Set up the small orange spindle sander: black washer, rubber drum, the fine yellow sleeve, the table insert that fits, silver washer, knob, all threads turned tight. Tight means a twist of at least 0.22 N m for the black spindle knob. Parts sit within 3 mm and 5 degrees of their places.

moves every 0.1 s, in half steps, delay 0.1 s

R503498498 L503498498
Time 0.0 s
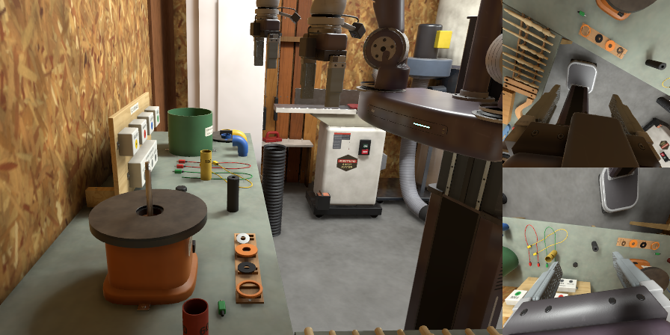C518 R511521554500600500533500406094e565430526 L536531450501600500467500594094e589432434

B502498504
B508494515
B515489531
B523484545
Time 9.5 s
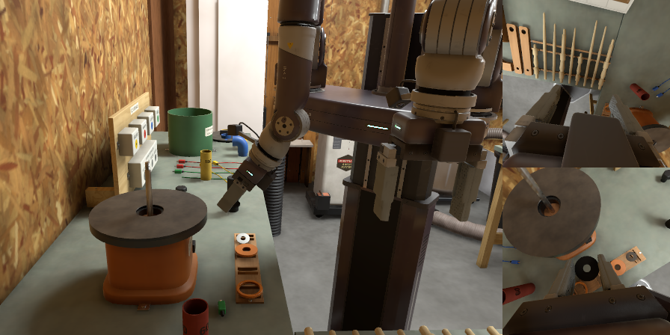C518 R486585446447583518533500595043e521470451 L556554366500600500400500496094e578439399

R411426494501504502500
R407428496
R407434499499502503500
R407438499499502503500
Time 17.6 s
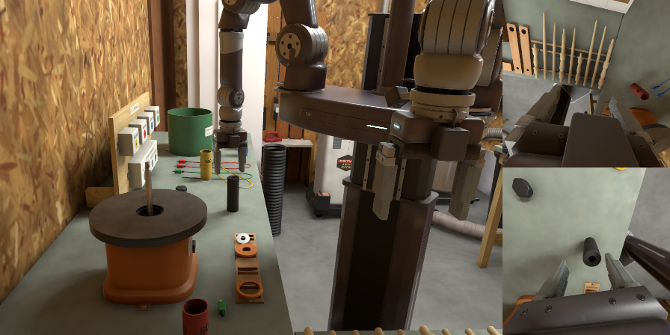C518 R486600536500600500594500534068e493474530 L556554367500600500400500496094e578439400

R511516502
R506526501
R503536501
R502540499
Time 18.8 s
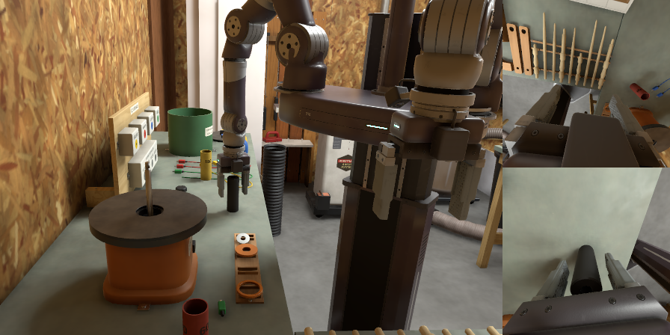C518 R488620537500600500594500534068e495494531 L556554367500600500400500496094e578439400

hold
hold
R501498502500500500464
hold
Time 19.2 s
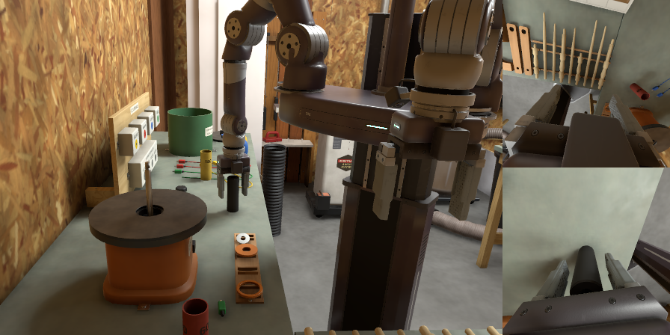C518 R488621537500600500594500534068e495494531 L556554367500600500400500496094e578439400

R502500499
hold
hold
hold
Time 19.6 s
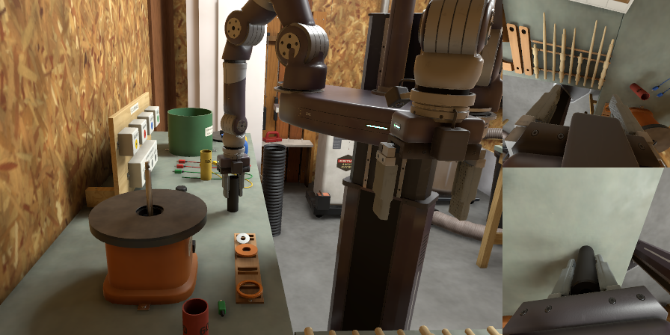C518 R489621537500600500594500534035e495494531 L556554367500600500400500496094e578439400

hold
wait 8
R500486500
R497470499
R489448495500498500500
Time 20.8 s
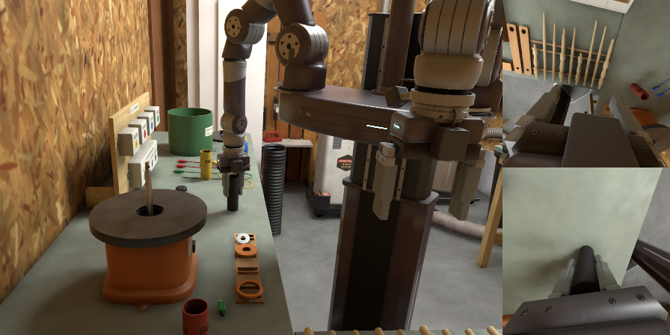C518 R488619537500600500594500534036e495493531 L556554367500600500400500496094e578439400

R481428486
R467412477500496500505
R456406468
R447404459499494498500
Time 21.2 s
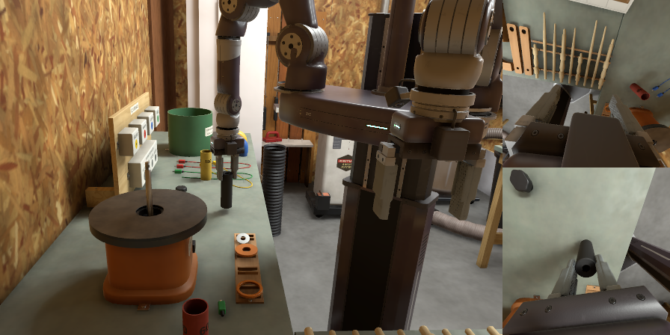C518 R482603533500600501593500536036e491479528 L556554367500600500400500496094e578439400

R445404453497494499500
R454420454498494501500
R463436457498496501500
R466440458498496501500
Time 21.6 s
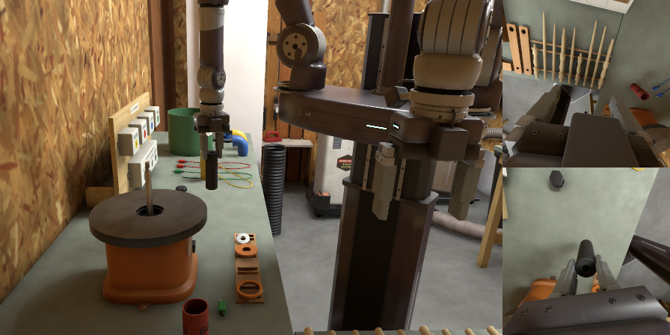C518 R471584524500600501592500540035e481459521 L556554367500600500400500496094e578439400

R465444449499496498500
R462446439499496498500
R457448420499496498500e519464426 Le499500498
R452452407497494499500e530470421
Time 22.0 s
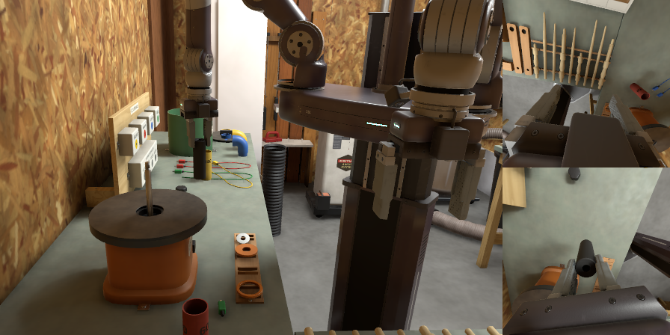C518 R463572512499600502591501542035e474447511 L556553367500600499400500496094e577438399

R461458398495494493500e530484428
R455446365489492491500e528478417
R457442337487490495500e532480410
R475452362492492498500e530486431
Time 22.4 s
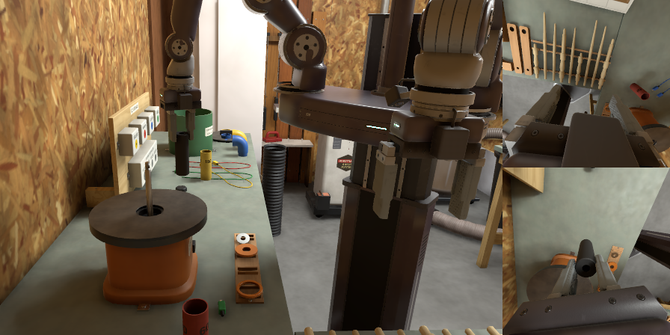C518 R454563491500600502589499546035e480442496 L556553367500600499400500496094e578439400

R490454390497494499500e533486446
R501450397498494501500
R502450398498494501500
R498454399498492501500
